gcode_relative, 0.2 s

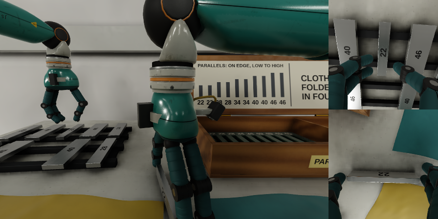R 380 -9 23, 0 1 -100, -94 -34 0, 126, tips 0 -74 145, 12 72 146, -12 72 147. L 615 306 70, 1 0 -100, 9 -100 0, 33, tips 0 25 145, 12 -25 147, -12 -25 146. Base. Head 0 12. Camera 198 0 184, 98 0 -21, 0 -100 0

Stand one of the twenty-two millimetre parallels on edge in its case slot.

T1 G91 G1 X0.4 Y0.0 Z-2.3
T2 G91 G1 X0.0 Y0.0 Z0.0 A0.0 B0.0 C0.0 S33.2
